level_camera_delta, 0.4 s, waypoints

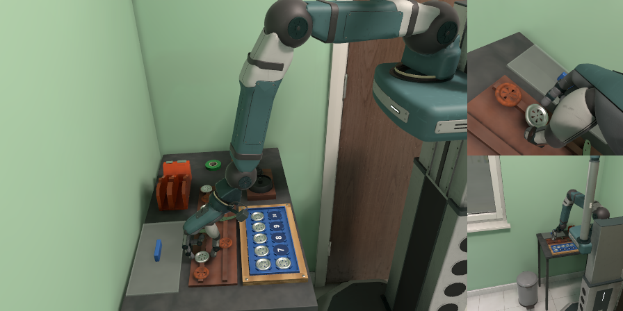R -123 702 700, 0 99 -13, -100 -1 -9, 25, tips 16 18 124, 15 74 126, 6 43 74. Base. Camera 1550, -3 51 86, 100 6 0

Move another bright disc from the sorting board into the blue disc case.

R500503499500500500494t499502500i500495500m500500499 B500500500
